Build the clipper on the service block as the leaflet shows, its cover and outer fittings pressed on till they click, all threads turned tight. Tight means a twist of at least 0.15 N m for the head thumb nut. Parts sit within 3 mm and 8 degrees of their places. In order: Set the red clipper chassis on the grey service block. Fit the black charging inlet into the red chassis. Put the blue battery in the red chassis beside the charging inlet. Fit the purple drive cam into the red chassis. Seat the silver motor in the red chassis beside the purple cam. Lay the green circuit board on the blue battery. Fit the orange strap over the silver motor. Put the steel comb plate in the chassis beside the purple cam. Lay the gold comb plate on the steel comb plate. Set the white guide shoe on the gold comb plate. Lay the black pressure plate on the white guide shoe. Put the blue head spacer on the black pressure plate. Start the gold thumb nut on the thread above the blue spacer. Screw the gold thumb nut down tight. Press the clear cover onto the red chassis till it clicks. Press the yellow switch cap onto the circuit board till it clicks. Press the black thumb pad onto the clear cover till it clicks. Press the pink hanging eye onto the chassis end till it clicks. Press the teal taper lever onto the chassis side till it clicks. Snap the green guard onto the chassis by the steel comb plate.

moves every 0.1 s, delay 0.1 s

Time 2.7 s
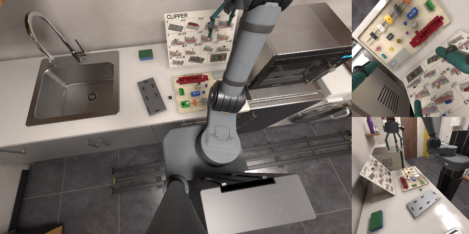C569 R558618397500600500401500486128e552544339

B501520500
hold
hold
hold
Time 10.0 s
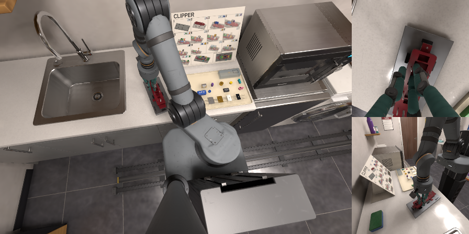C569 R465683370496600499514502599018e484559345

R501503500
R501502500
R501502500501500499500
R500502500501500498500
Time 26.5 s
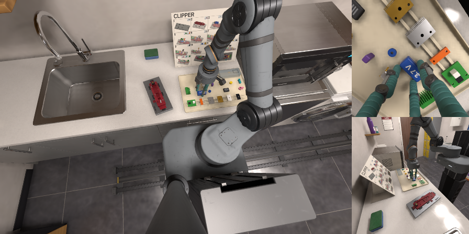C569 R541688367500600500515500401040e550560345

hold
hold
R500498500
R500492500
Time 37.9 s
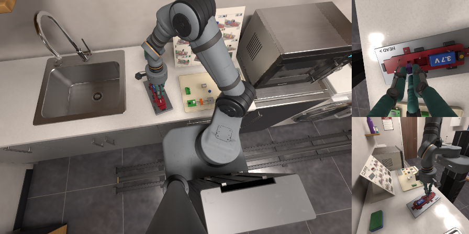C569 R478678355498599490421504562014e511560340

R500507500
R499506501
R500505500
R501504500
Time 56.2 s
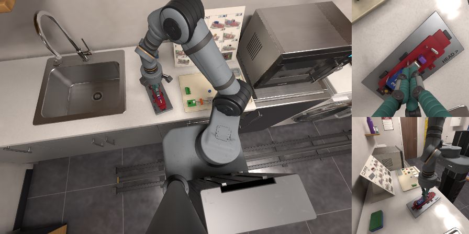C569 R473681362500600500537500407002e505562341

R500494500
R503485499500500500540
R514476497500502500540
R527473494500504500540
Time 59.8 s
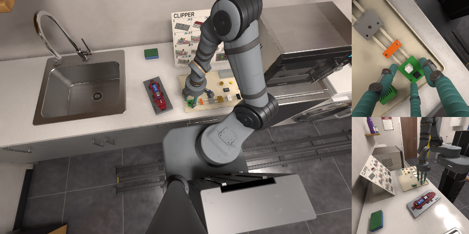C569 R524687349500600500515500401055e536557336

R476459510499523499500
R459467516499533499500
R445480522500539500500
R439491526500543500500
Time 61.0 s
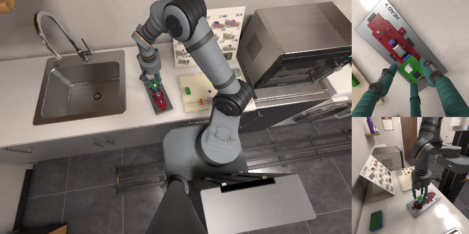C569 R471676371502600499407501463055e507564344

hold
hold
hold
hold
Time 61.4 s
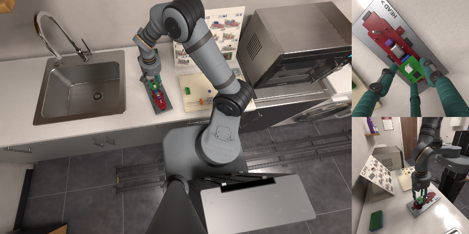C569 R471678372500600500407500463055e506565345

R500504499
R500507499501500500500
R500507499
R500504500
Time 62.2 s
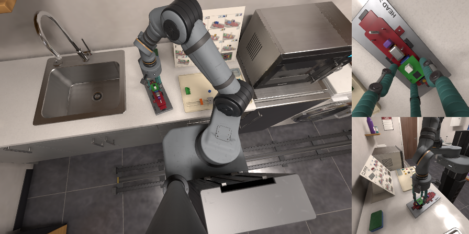C569 R471681371500600500407501463055e505567346

hold
hold
hold
R499500500
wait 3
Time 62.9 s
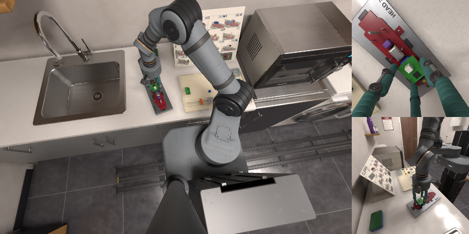C569 R471681371501600500407501463055e505567346

R500502500
R500503500
R500503500
R500503500500500500511
hold
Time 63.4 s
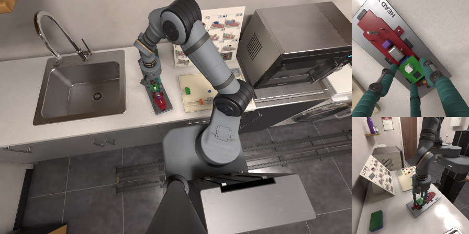C569 R471682371501600500407501463055e504568346

hold
hold
R500498500
R500491500
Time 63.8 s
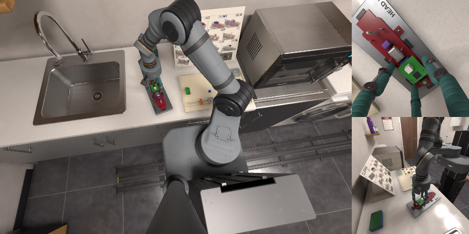C569 R471683371501600500407501463066e504568346

R502482499500499500467
R513473496500495500500
R528469491500491500500
R544478486500486500500
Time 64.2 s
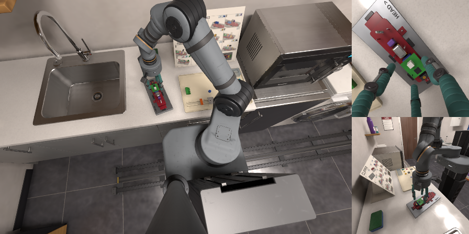C569 R473675370500600501409501459062e509563343

R556492483499482499500
R560501481499480499500
R560505481499478500500
R559505481499478500500
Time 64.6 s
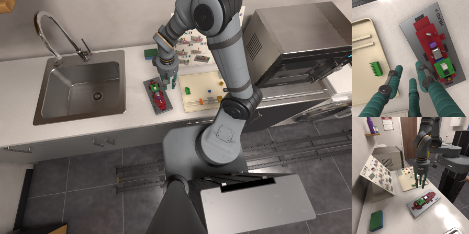C569 R495670363500600501422501437033e525553336

R559504481499479499500
R559506481499479499500
R557509482499480499500e535499488
R549514484499484499500e529505492
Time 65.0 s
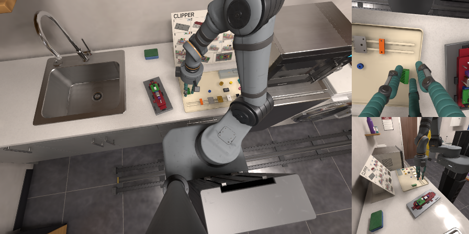C569 R521672355499600501447500415033e542549330

R538518487500489500500e519509499
R520518494500494500500
R506514499
R500508500
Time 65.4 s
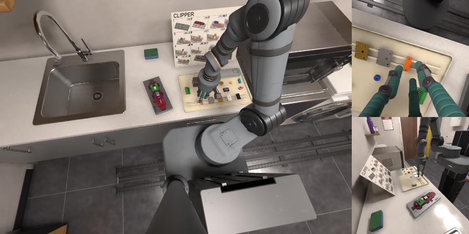C569 R538679349499600500463500407033e550551329

hold
hold
hold
R500505501
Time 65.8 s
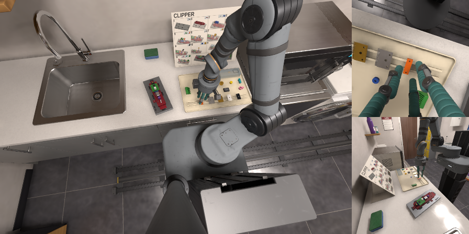C569 R538681349499600500463500407033e550552330

R500510501
R500513501
R500514501
R500511500500500499500
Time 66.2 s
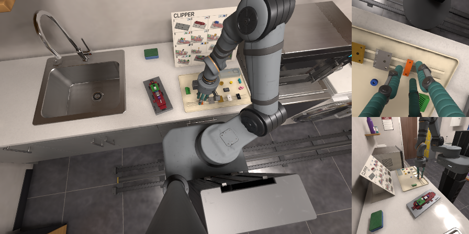C569 R538685349500600500463500407033e548555333

R500507500500500499467
R500503500
hold
hold
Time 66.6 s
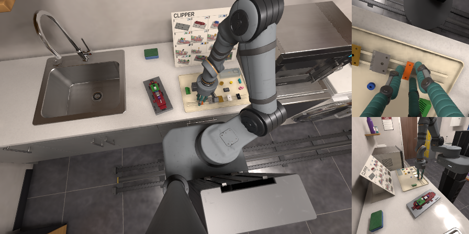C569 R538688349501600500463500407027e546558336

hold
hold
hold
hold
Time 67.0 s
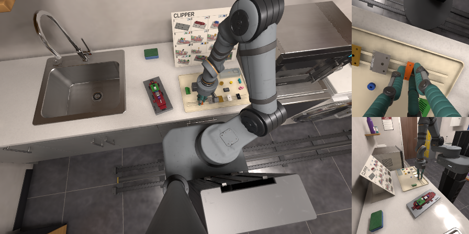C569 R538688349500600500463500407022e546558336

R500499500
R500492500
R498482500500501500500
R491469502500508500500
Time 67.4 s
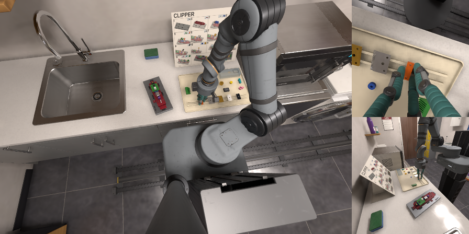C569 R538687349500600500463500407022e547556334

R480461504500517500500
R463467506500525500500
R448479508499530500500
R440488511499534500500
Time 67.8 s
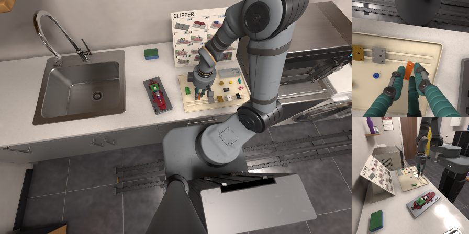C569 R529672351500600501443501418022e547548327

R438495511500536500500
R439497510501536501500
R440497509501536501500
R441499510501534501500
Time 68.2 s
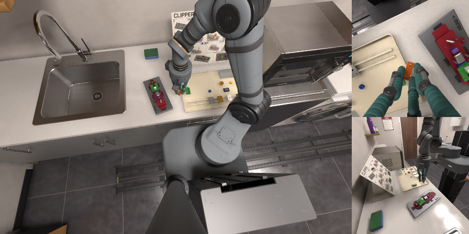C569 R503669356501600500409501459022e532551330

R442502510501532501500
R451509508501525501500e472524507
R463514506501518501500e477526506
R481515503500509501500
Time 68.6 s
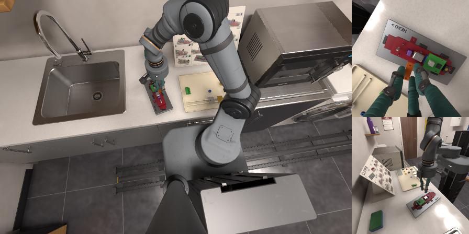C569 R479670360502600500400502505022e516558335

R494513502
R499508501501500501500
hold
hold
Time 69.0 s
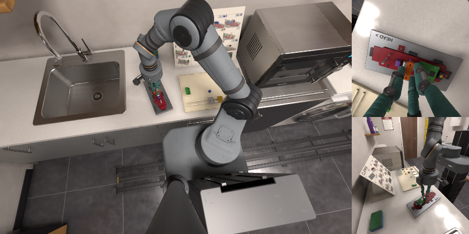C569 R473676361501600500401501513022e511564337

R501500500
hold
hold
R500503500
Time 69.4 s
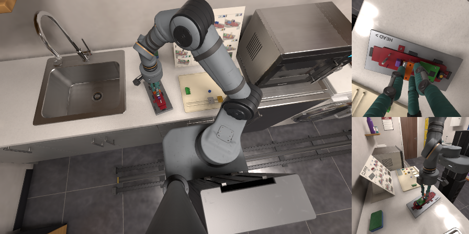C569 R473676361501600500401501513022e511564337

R500507500
R500507500
R500504500
R500503500
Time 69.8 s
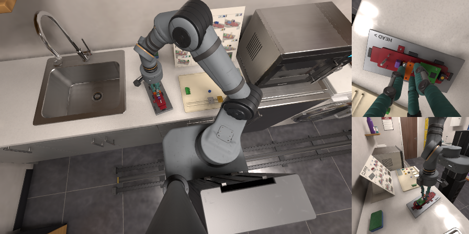C569 R473678361501600500401501513022e510565337

R500503500
R500502500
hold
hold
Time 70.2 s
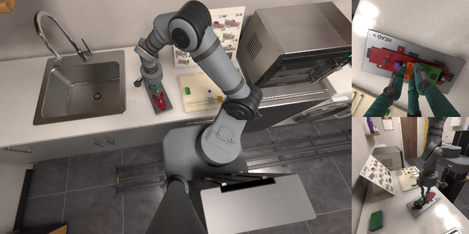C569 R473679361501600500401501513022e510566338

R500502500
R500504500
R500504501
R500503500500500501510
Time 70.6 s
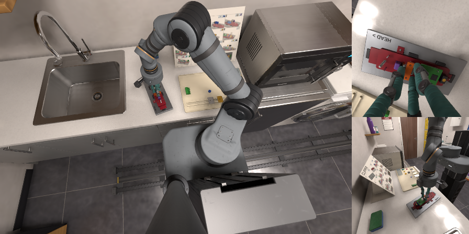C569 R473680361501600500401501513022e510566338

R501502500500500501509
hold
hold
R500500500
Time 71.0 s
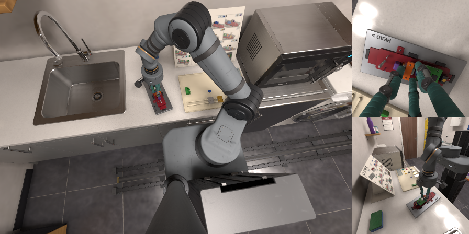C569 R473681361500600500401500513030e510567338

R500493500
R503484500500499499537
R516475499499493499500
R532473497498486499500
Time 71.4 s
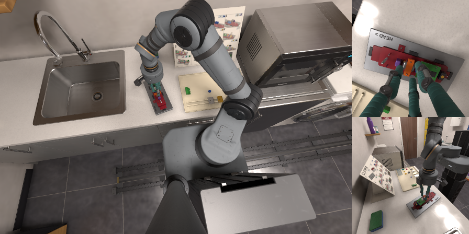C569 R475676361501600500401501511032e511564337

R548482495498480499500
R557494494498475499500
R561500493497472498500
R561502494497471497500
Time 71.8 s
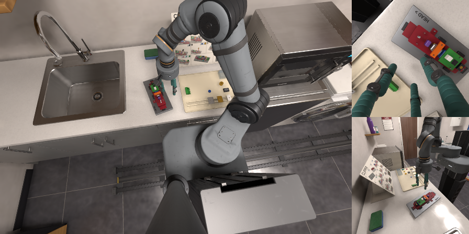C569 R496669359502600498402501478063e525556334

R561503494498470496500
R562504494498469496500
R562504494498470496500
R561504495499471496500e530495491
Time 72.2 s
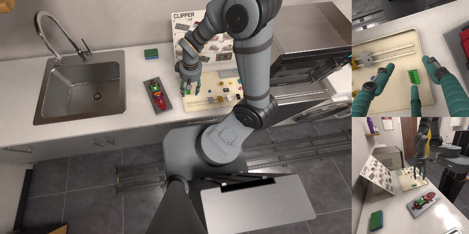C569 R523671356507600497423504437068e540551331

R561505495500472496500e530497490
R558507495500474496500e527499493
R549512496500480497500
R537517497500486498500
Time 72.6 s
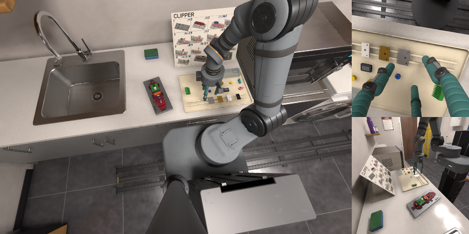C569 R549674353512599501455506411068e553549327

R520517499500492498500
R507514500
R500507500
R499502500
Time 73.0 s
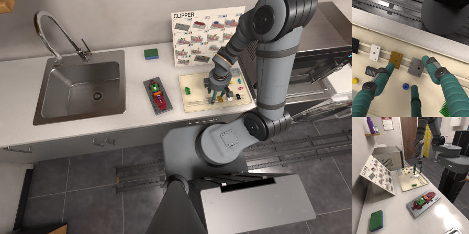C569 R557681352514599502464507407068e557553329

hold
hold
R500505500
R500511500
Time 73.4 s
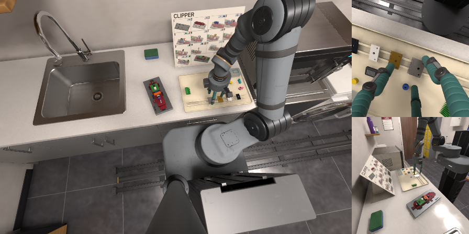C569 R557681352514599502464507407068e556553329

R500514500
R500515501
R500512500
R500507500500500500460
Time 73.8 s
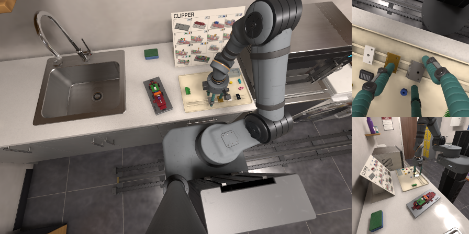C569 R557687352514599502464507407068e555558332

R500503500500500500460
R500501500500500500460
R500500500500500500460
R500499500500500500490
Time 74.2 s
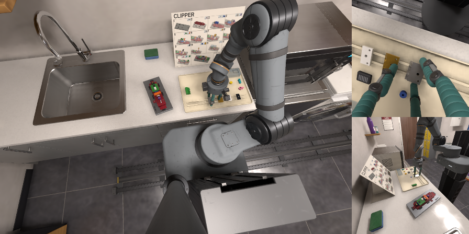C569 R557688352514599502464507407055e554560333

R500499500500500500490
R500500500500500500490
hold
R500499500
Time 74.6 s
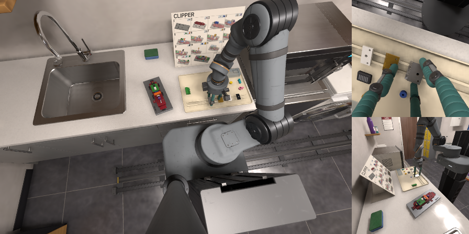C569 R557688352514599502464507407054e554559333

R500492500
R499482500500501500500
R494469499500507500500
R485459498500513500500
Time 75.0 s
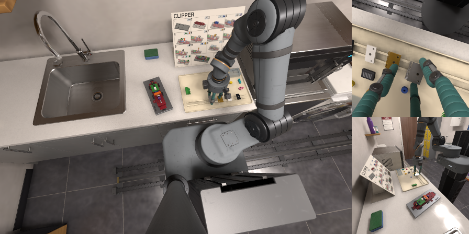C569 R557683352514599502462507408053e555556332

R467463495500520500500
R451475493499525500500
R442486493499527500500
R440494493499529500500
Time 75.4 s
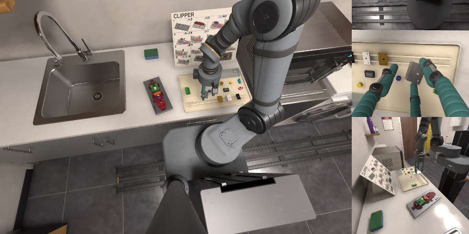C569 R540668350514599498435508425053e551547324

R439497492500531500500e467508506
R440498492500531501500e470510505
R440498492500530501500
R440498493500530501500
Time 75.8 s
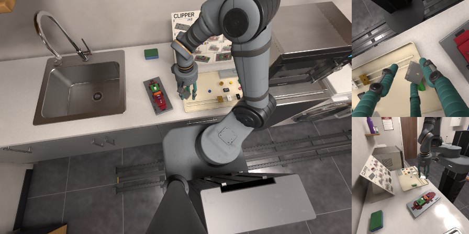C569 R514667347512599492408508462053e537550327

R440500493500528501500
R443502493500525501500
R451507494501521501500
R462512496501515501500
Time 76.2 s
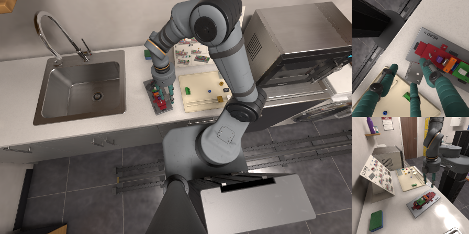C569 R489667344508599487400508502053e522555330

R478514498500508501500
R492513500500503501500
R500508501
hold
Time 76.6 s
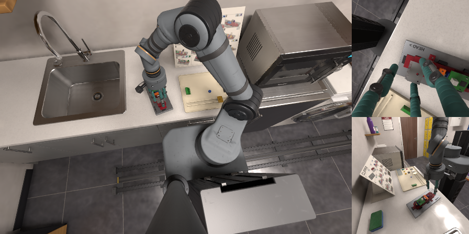C569 R480673343506599487401508513053e514560332

hold
hold
R499503500
R499507500
